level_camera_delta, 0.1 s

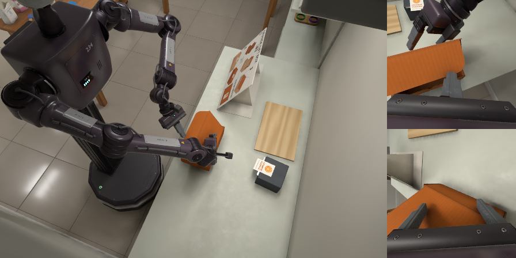R 88 1098 567, 25 77 59, 1 61 -79, 104. L -58 1028 594, 45 77 -46, -71 -1 -71, 0. Base. Camera 1996, -1 86 52, 100 1 0

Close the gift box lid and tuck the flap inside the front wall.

R499501501500500500500 L510513497500500500500
